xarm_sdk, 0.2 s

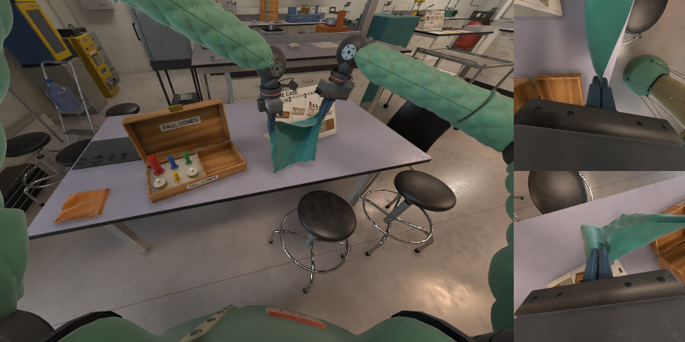R 759 -254 292, -5 20 -98, -21 96 20, 2. L 705 -58 272, 2 -7 -100, -98 -22 0, 2. Base. Head 0 46. Camera 145 -4 624, 69 0 -72, 0 -100 0
right.set_servo_cartesian([758.8, -253.6, 291.8, 168.2, -0.5, -167.3])
right.set_gripper_position(16)
left.set_servo_cartesian([704.9, -57.7, 271.9, -180.0, -4.0, -77.3])
left.set_gripper_position(14)
base.move(0.0, 0.0, 0.0)
head.move(-0.1, 45.7)

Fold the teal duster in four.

right.set_servo_cartesian([758.9, -253.2, 291.9, 168.2, -0.5, -167.2])
right.set_gripper_position(3)
left.set_servo_cartesian([705.2, -57.9, 271.8, -179.9, -4.0, -77.3])
left.set_gripper_position(0)
base.move(0.1, -0.2, 0.0)
